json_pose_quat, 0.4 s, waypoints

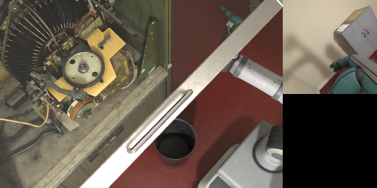R 432 -145 1298, 83 -55 -14, -56 -77 -30, 81, tips 13 -10 103, 18 89 104, 3 90 105. Camera 95 551 2310, 32 -25 -91, -72 -69 -7
{"arm": {"position": [0.432, -0.145, 1.298], "rotation": [0.091, 0.681, -0.324, 0.650], "gripper": 0.081, "thumb": [0.013, -0.010, 0.103], "index": [0.018, 0.089, 0.104], "middle": [0.003, 0.090, 0.105]}}

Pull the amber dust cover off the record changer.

{"arm": {"position": [0.602, 0.027, 1.182], "rotation": [0.195, 0.806, 0.274, 0.488]}}
